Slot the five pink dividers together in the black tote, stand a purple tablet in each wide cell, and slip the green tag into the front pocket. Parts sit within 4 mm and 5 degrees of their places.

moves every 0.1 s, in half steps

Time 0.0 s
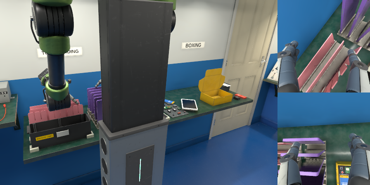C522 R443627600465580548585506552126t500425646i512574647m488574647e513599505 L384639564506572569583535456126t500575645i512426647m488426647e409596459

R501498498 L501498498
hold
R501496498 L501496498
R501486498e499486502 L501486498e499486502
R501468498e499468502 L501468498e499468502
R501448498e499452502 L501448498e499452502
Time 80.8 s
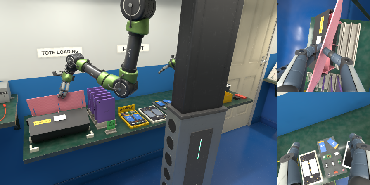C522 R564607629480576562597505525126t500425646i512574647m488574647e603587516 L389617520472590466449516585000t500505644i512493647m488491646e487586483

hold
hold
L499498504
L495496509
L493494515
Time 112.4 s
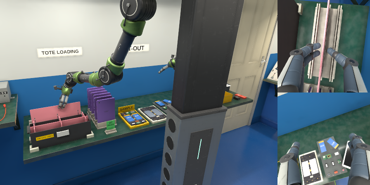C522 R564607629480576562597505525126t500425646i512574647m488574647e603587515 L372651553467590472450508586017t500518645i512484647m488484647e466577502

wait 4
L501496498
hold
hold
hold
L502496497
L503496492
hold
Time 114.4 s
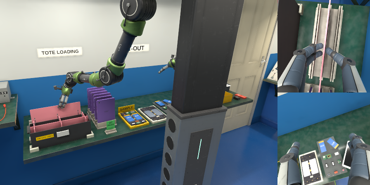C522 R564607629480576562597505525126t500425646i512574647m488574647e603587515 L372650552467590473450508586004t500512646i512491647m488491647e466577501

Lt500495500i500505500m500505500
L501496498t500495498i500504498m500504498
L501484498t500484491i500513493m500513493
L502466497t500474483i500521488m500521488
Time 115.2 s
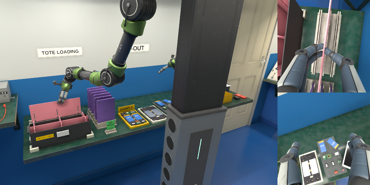C522 R564607629480576562597505525126t500425646i512574647m488574647e603587515 L373640551467590473450508586000t500508644i512494646m488494646e469579499

L529386447
L534384438498500496500
L540392424
L547406412497500498500
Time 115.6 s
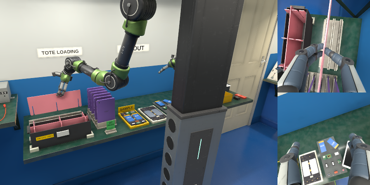C522 R564607629480576562597505525126t500425646i512574647m488574647e603587515 L377623543468591473451509587000t500508644i512494646m488494646e474582493

L554434397
L560460386
L562480380
L561492382
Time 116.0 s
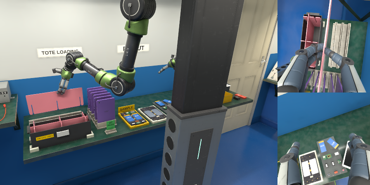C522 R564607629480576562597505525126t500425646i512574647m488574647e603587516 L386615526468590472451510587000t500508644i512494646m488494646e484586485

L554498397
L543502417
L529508444
L517514465
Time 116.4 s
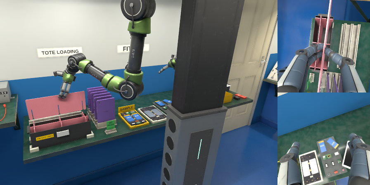C522 R564607629480576562597505525126t500425646i512574647m488574647e603587516 L393615512468590472451510587000t500508644i512494646m488494646e495587478

L508520483
L503518492
hold
hold
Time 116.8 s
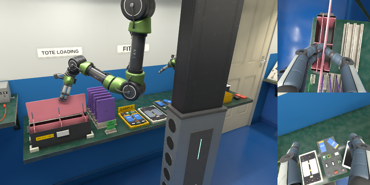C522 R564607629480576562597505525126t500425646i512574647m488574647e603587516 L394618510468590471451510586000t500508644i512494646m488494646e497587477

hold
hold
L502504501498498499500
L500508503497498500500
L500514503
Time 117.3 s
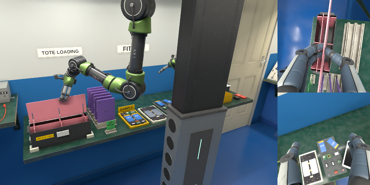C522 R564607629480576562597505525126t500425646i512574647m488574647e603587516 L394619510469590470450511586000t500508644i512494646m488494646e496587477

L500516503496498502500
L502520501
L503522500
L503524500
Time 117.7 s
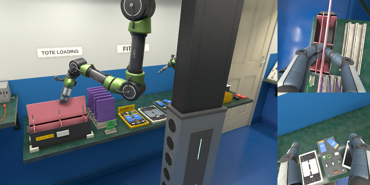C522 R564607629480576562597505525126t500425646i512574647m488574647e603587516 L393622511468589468449512585000t500508644i512494646m488494646e497587477

L501524498
L501524498
L501526498t500475484i500524486
L501532498
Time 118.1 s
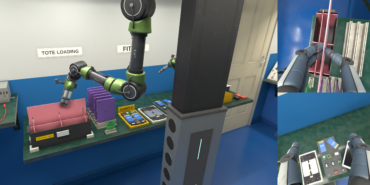C522 R564607629480576562597505525126t500425646i512574647m488574647e603587516 L393625511468589468449512585000t500508644i512494646m488494646e497587477

L501538498
L501540498
L501538498
L501530498
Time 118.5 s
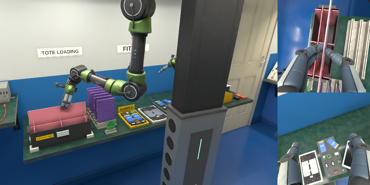C522 R564607629480576562597505525126t500425646i512574647m488574647e603587516 L393632511468589468449512585000t500508644i512494646m488494646e498587477

L501522498502500501500
hold
hold
hold
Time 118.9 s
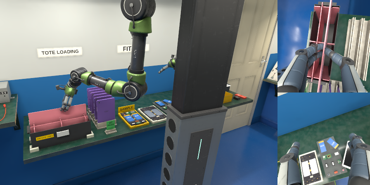C522 R564607629480576562597505525126t500425646i512574647m488574647e603587516 L394634511468589469449512585000t500508644i512494646m488494646e498587476

hold
L501500498
hold
L498502496502500497500
L492504494502498494500
L492506494
L495506496t500475485m500524486
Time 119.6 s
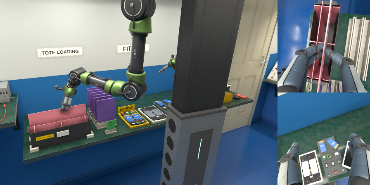C522 R564607629480576562597505525126t500425646i512574647m488574647e603587516 L393635510470590469449512585000t500508644i512494646m488494646e497587477

L506508499498500503500
L510508500495500509500
L512508502
L507504501
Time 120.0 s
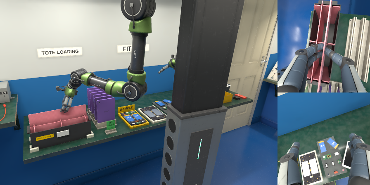C522 R564607629480576562597505525126t500425646i512574647m488574647e603587516 L393636511468589468449512585000t500508644i512494646m488494646e499587476

L500504497502500497500
L492504494505500491500
L491504493
L495502496
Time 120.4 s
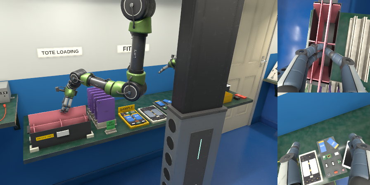C522 R564607629480576562597505525126t500425646i512574647m488574647e603587516 L393637510470590469449512585000t500508644i512494646m488494646e497587477

L503504500500500503500
L509506502497500508500
L510506503495500509500
L507506501
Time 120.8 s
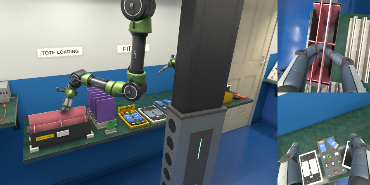C522 R564607629480576562597505525126t500425646i512574647m488574647e603587516 L393637511469590469449512585000t500508644i512494646m488494646e499587476

L500506497501500498500
L492504494505500491500
L491504493
L494504495
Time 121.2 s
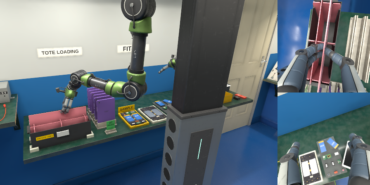C522 R564607629480576562597506525126t500425646i512574647m488574647e603587516 L393638511470590469449512585000t500508644i512494646m488494646e498587477

L498506496500500500500
L501506498499500504500
L503506500
hold
